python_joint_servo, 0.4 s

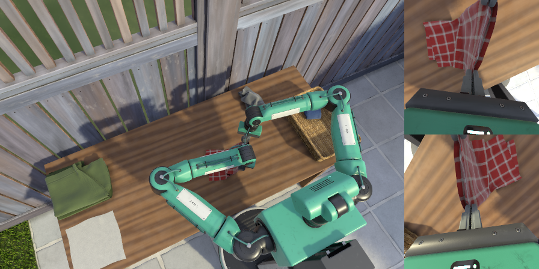R joints 100 26 -102 104 105 -77 -66, 520 -41 986, -12 10 -99, 64 77 0, 2. L joints 94 30 -94 130 84 -83 61, 413 51 987, 10 -8 -99, -63 -78 0, 3. Torso joints 636. Base. Camera 75 438 2326, 39 -19 -90, -43 -90 1
right.servo_j([1.741, 0.462, -1.786, 1.814, 1.827, -1.335, -1.153])
right.gripper.move(0.002)
left.servo_j([1.645, 0.530, -1.647, 2.261, 1.475, -1.440, 1.059])
left.gripper.move(0.003)
torso.move(0.636)
base.move(0.000, 0.000, 0.000)

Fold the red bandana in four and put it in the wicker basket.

right.servo_j([1.816, 0.450, -1.739, 1.784, 1.913, -1.411, -1.154])
right.gripper.move(0.000)
left.servo_j([1.724, 0.556, -1.558, 2.246, 1.615, -1.496, 1.007])
left.gripper.move(0.002)
